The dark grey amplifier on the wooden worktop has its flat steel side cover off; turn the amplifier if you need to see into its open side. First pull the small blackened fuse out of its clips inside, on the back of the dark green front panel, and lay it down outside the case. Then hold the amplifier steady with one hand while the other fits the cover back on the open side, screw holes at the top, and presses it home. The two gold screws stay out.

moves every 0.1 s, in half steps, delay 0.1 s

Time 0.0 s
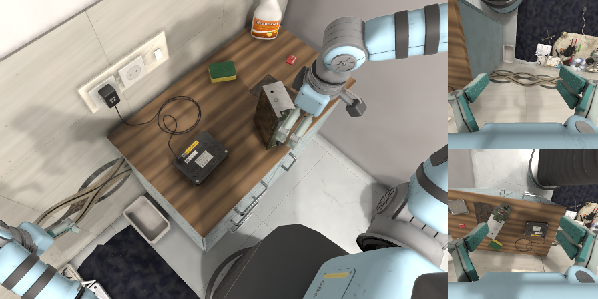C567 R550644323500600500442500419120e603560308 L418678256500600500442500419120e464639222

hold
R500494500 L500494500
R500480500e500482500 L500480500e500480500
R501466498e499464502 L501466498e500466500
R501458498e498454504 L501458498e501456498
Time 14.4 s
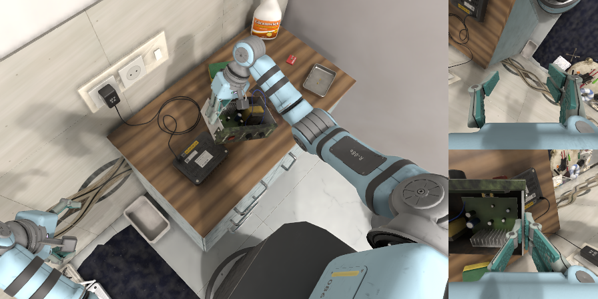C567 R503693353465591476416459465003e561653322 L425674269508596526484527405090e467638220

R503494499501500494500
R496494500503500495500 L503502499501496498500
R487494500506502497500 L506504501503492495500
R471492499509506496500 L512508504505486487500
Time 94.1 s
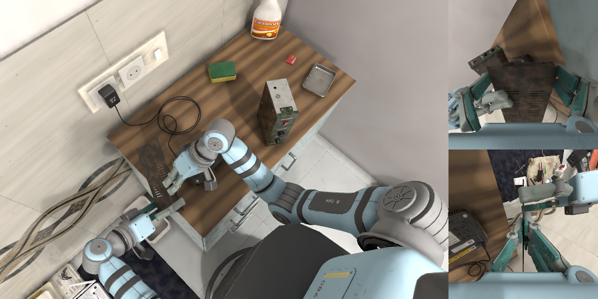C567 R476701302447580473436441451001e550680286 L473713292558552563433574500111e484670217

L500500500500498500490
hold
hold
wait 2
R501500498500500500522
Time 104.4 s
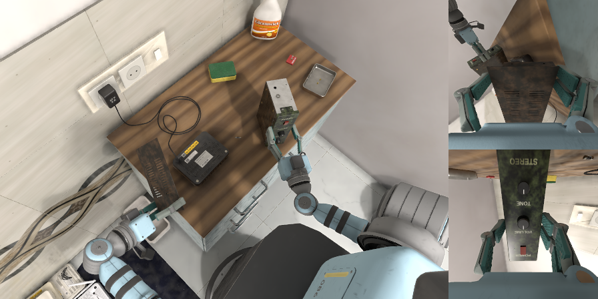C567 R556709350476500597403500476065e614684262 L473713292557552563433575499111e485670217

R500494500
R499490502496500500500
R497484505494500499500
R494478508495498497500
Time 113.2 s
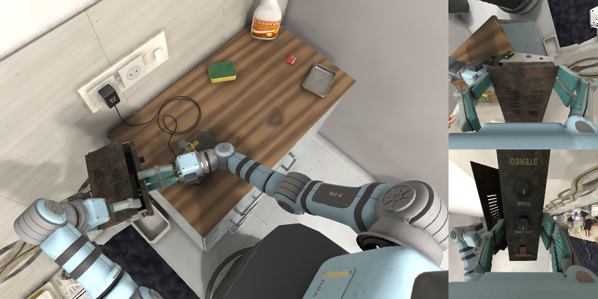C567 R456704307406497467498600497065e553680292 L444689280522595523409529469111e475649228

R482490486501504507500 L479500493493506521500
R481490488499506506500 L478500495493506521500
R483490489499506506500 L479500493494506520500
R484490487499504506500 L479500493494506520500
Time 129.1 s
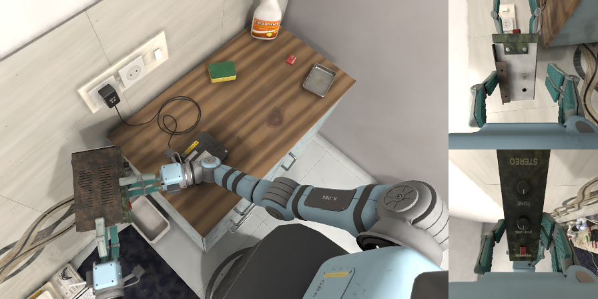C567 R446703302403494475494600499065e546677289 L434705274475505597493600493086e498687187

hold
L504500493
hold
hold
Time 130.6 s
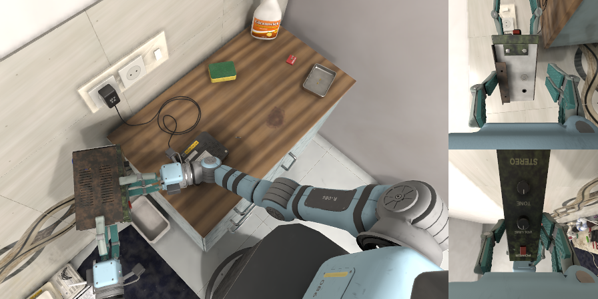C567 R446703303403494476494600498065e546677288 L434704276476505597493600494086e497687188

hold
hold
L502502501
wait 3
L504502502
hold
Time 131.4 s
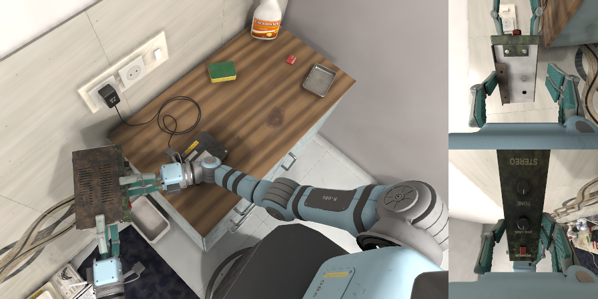C567 R446703303403494476494600498065e546677288 L434704276476504597493600494086e497687189

L503502504
L504502505
hold
L504498502
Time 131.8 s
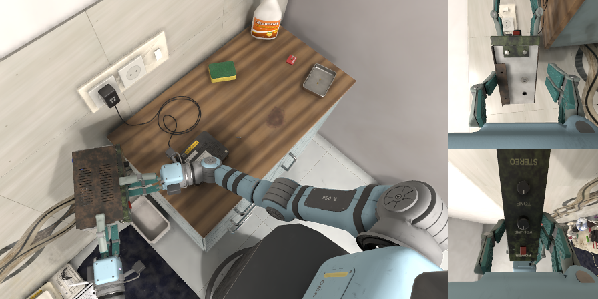C567 R446703303403493476494600498065e546677288 L434704277475504597493600494086e498687189

L503494499497500501500
L505492491
L506490480
L508490472
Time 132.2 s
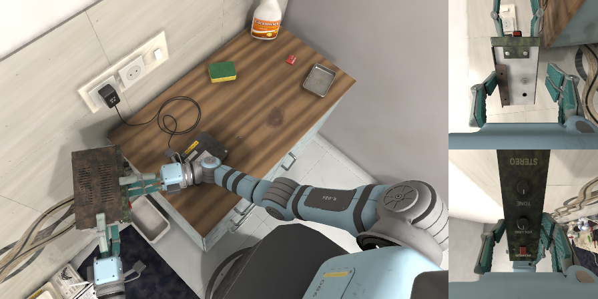C567 R446703303403492476493600497065e546677289 L435703276475506597493599492086e499687187

L509490469500500500460
L508490472502500501460
L507488477504500502460
L506488483502500501460
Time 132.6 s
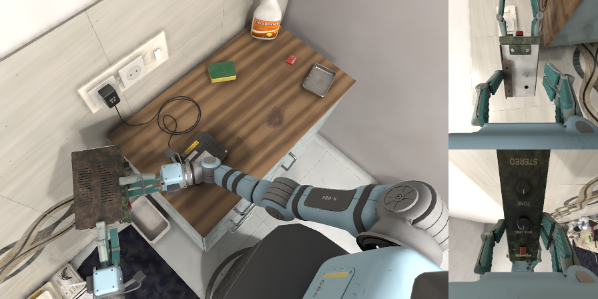C567 R446703302403493476494600498065e546677288 L436701270475505597493599493061e500688182

L506488489502500501460
L505490491502500501466
L505492491502500501500
L505492491
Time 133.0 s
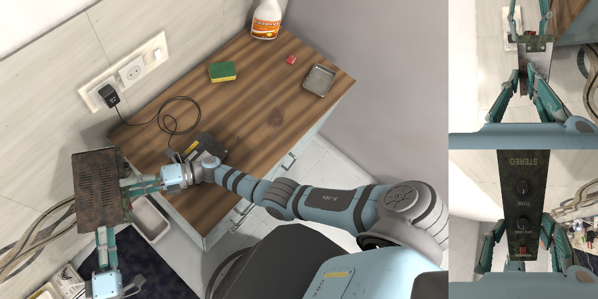C567 R446704302403494475494600502065e546677288 L437697269475502597493600496016e501688180

L504490493501500503500
L504488493
L505488496502502501500
L504490497
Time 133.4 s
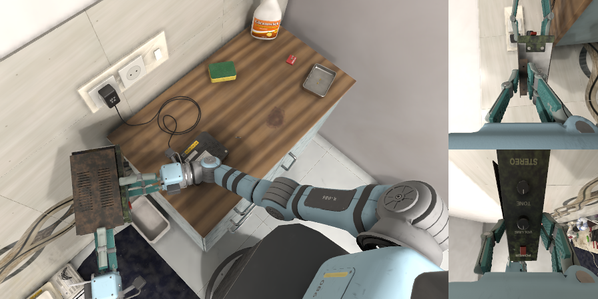C567 R446703303403493476493600498065e546677289 L437695268475502597492600496015e501688178

L503492499504500500500
hold
hold
hold
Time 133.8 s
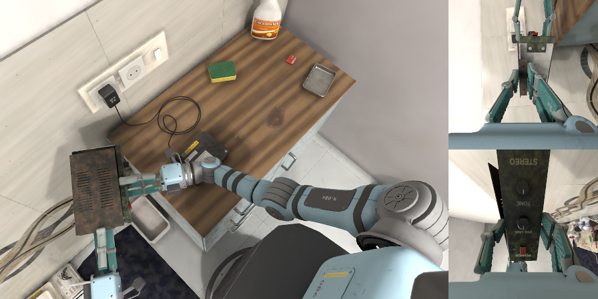C567 R446703303403492476492600497065e546677288 L437695267476501597492600497015e501688178

L503496499500500500500
hold
L501496498500500500500
L501496498498500499500
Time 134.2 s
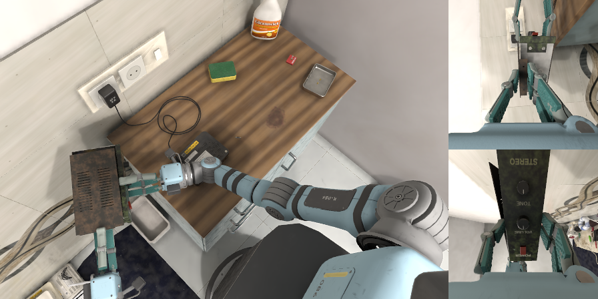C567 R446703303403492476493600497065e546677288 L437695268476502597492600496015e501688178

L503496499497500501500
L502496501497500501500
L502496501498500499500
L502494501498500499500
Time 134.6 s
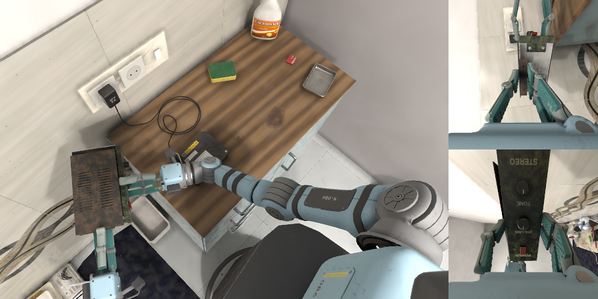C567 R446703303403492476493600497065e546677289 L437694268476505597493599493015e501688178

L502494501497500501500
L501496503497500501500
L502496505
L502496505500500500500
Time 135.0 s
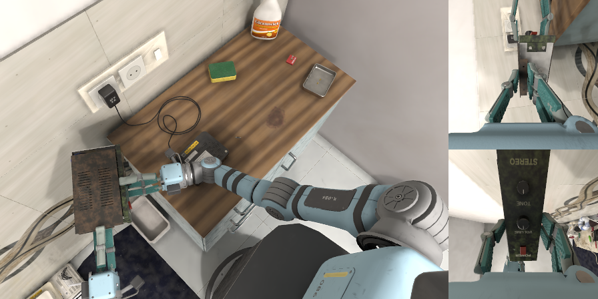C567 R446703303403492476493600497065e546677289 L437694269476508597493599490015e501688179

L502498505500502500500
L501496507
L502498505
L501498503
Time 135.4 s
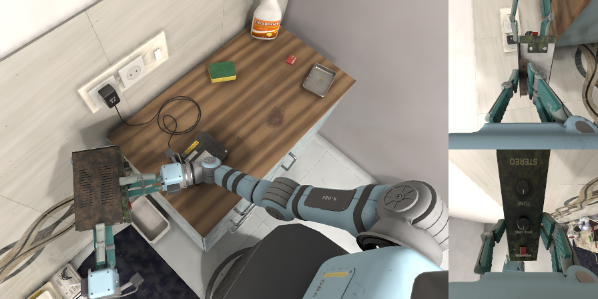C567 R446703303403492476493600497065e546677288 L436694270477509597494599489015e500688181

L502496501
L502496501
hold
hold
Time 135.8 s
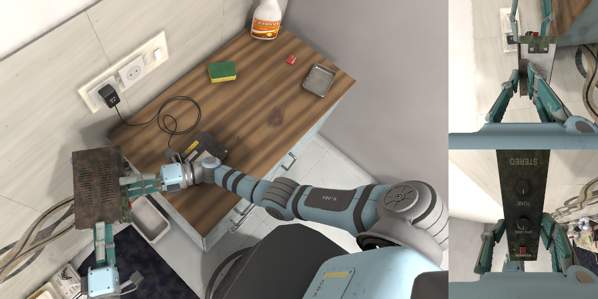C567 R446703303403492476493600497065e546677289 L436694271477509597494599489015e500688181

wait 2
L502496496
L500496496504500500500
L499496497506502501500
L496494495
L491496495502500501500
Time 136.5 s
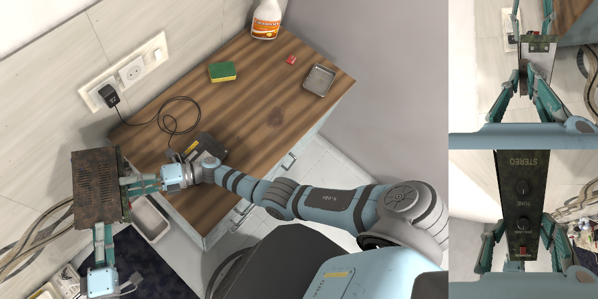C567 R446703303403492476493600497065e546677289 L436694270478506597493599492015e499688181

L489496494
L489494494
L488496496
L488496496
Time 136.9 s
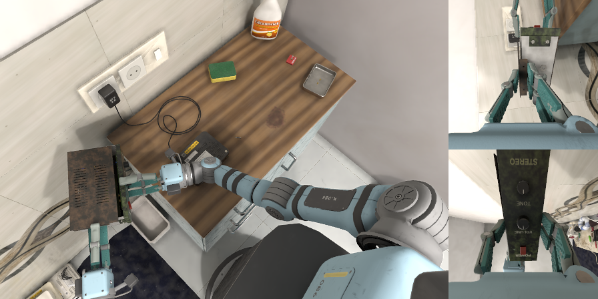C567 R446703303403492476493600497065e546677288 L433693270477506597493599492015e496687181

L493496496500498500500
L497498496497498501500
L502498496497500501500
L504498497498500499500
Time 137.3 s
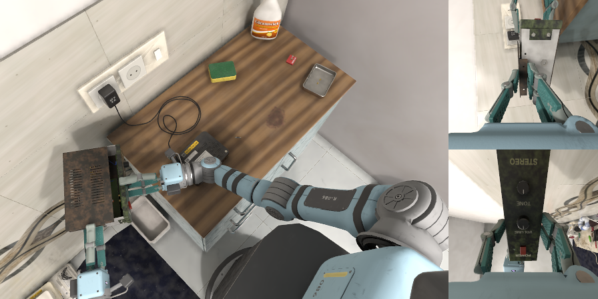C567 R446703303403492476493600497065e546677289 L431693269477508597493599490015e495686180

L504498500
L506498501500500500500
L509498500
R504492497 L511498501
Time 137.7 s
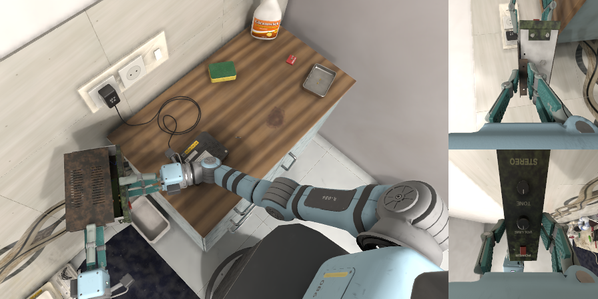C567 R446703303403492476493600497065e546677288 L432693269476510597494599489015e496687181

L511498501
L511498501
L512498502
L512498502
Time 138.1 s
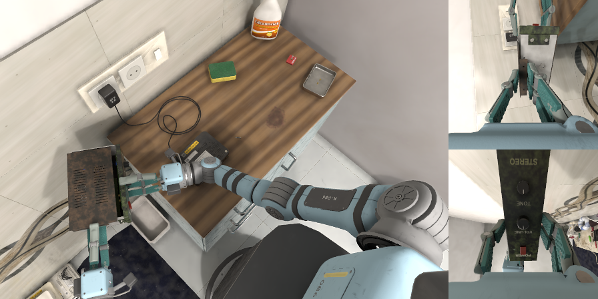C567 R446703303403492476493600497065e546677289 L434694270477510597494599488015e498687181

L511498501
L511498501
L511498501
L508498502
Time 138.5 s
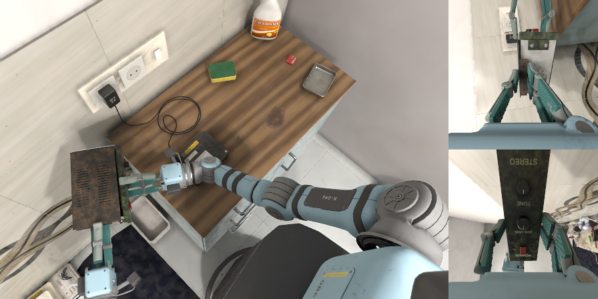C567 R446703303403492476493600497065e546677289 L435694270477510597494599488015e499688181

hold
L503496499500502500500
hold
L504498497
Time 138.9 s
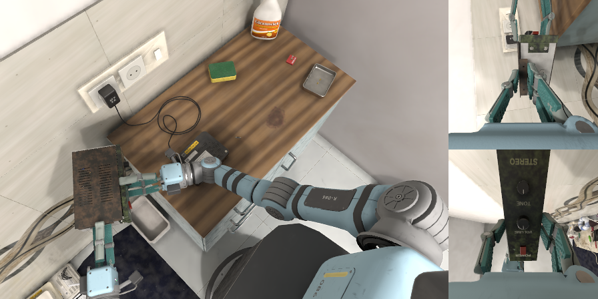C567 R446703303403492476493600497065e546677288 L436694271477511597494599488015e499688181

hold
hold
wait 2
L503498499502502501500
hold
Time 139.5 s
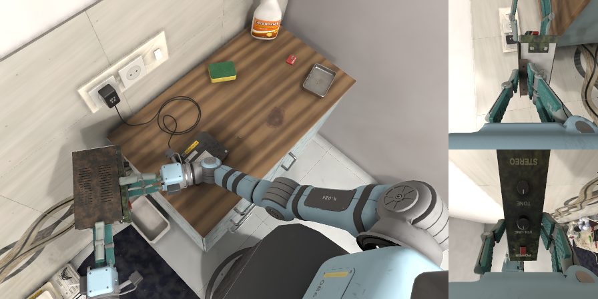C567 R446703303403492476493600497065e546677288 L436694271477510597494599488015e499688181

L503498499
L503500499
L503500499502500501500
hold
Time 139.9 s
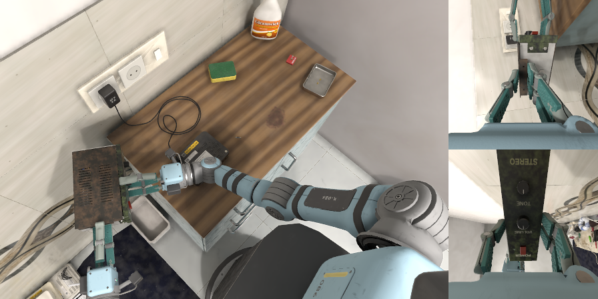C567 R446703303403492476493600497065e546677288 L436694271477509597494599489015e500688181

L504500500
hold
hold
hold
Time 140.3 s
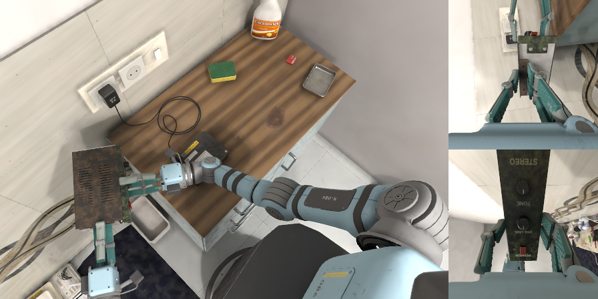C567 R446703303403492476493600497065e546677288 L436695271476509597494599489015e500688181

hold
L504498497500500500511
hold
hold
hold
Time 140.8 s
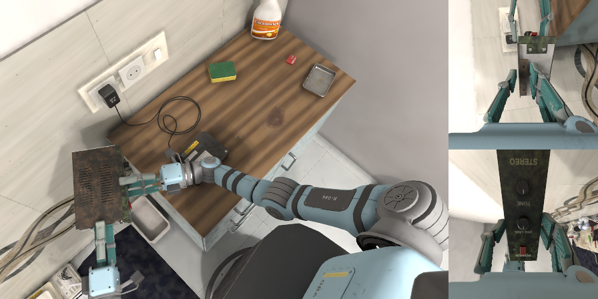C567 R446703303403492476493600497065e546677289 L436695271476509597494599489027e500688181

hold
hold
L503498495
L505498491
L506496489502500501500
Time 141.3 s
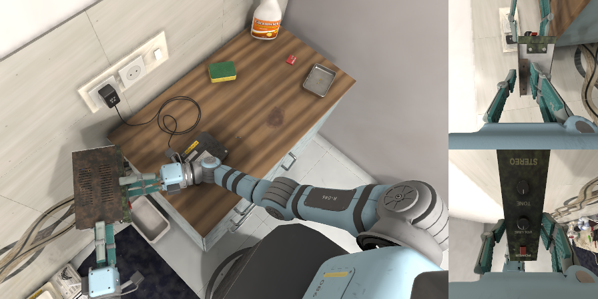C567 R446703303403492476493600497065e546677289 L437695270476509597494599489027e500688180

L504496488505500503500
L504496488508500502500
L505496491508500502500
L503494495507498504500
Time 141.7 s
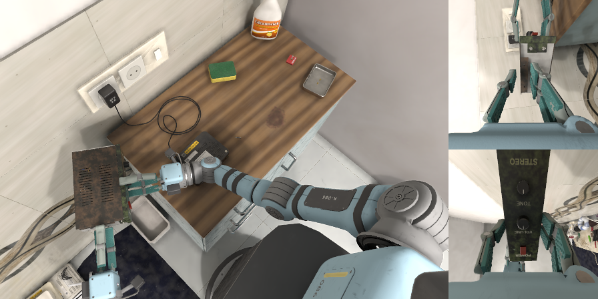C567 R446703303403492476493600497065e546677289 L437694268476505597492600493027e501688179

L502494496507498504500
hold
hold
L503498499502500501500
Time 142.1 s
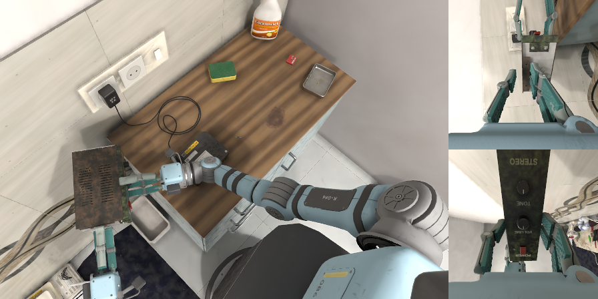C567 R446703303403492476493600497065e546677289 L437694268475501597491600496027e501688178

L503498499502500501473
hold
hold
hold
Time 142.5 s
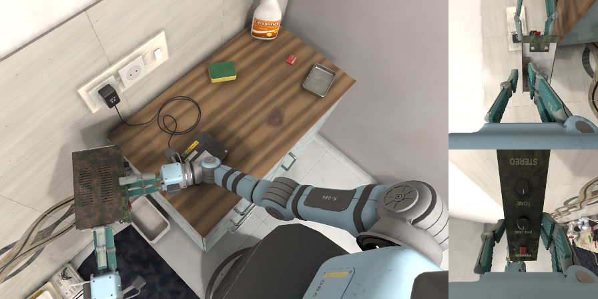C567 R446703303403492476493600497065e546677289 L437694268475501597491600497002e502688179

hold
hold
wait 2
L502498501
L502500505
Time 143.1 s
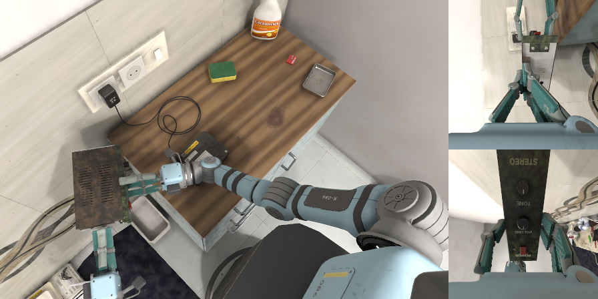C567 R446703303403492476493600497065e546677289 L437694268475501597491600497000e501688179

L501500507
L500500509
L501500512
L501500512500498500500
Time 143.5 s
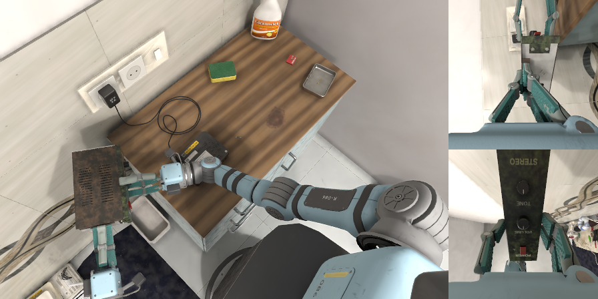C567 R446703303403492476493600497065e546677289 L437694271475500597491600497000e501688181

L502500510
L502500510
L503500513
L504500513
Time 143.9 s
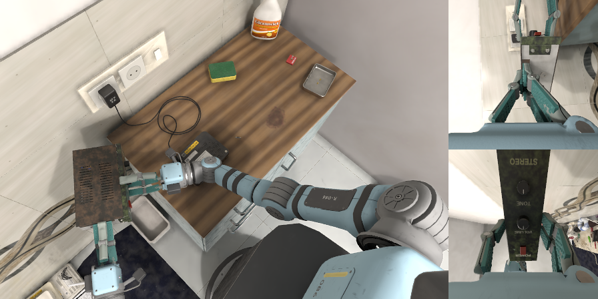C567 R446703304403493477493600497065e546677289 L437694272475500597491600497000e501688183

L505500516
L505500516
L505500516
hold
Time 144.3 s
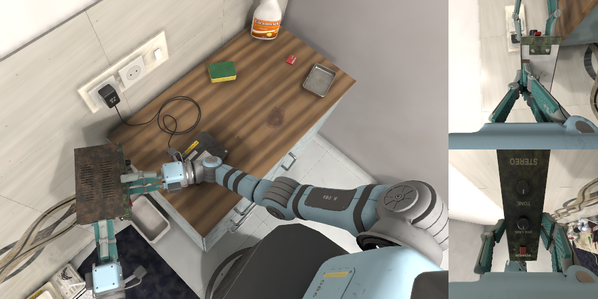C567 R447703305403493478493600496065e547677289 L437694273474501597491600497000e501688184

L504500513
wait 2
L504500513
L505500516
hold
L504500518
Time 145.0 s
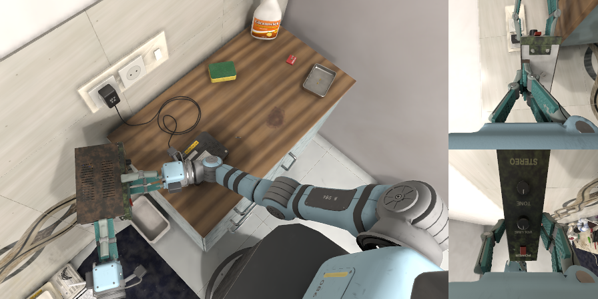C567 R447704305403493478493600496065e547677289 L437695274474500597491600497000e501688185

L505502521
L505502521
hold
L506500519
hold
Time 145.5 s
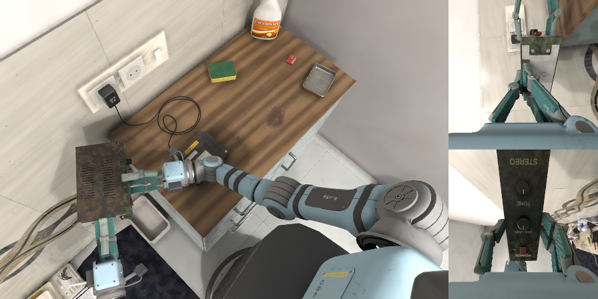C567 R447704305403493478494600496065e547678289 L437695275474500597491600497000e501688185

hold
L505500516
L504500513
L504500509
L503498504
L503498499
L501496494
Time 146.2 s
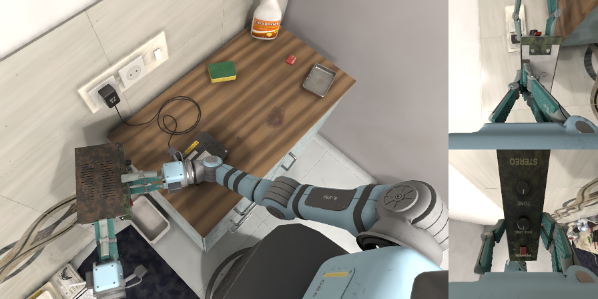C567 R446703304403493477493600497065e546677289 L437694273475500597491600497000e501688184

L502496488
L504496479
L507496470
L509498462
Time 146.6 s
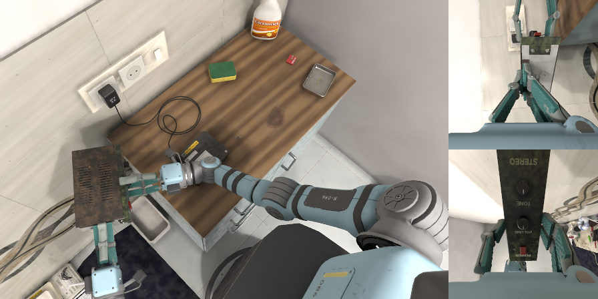C567 R446703303403492476493600497065e546677289 L437694270475501597491600497000e502689179

L511498461
L512498463
L509498473
L506498483
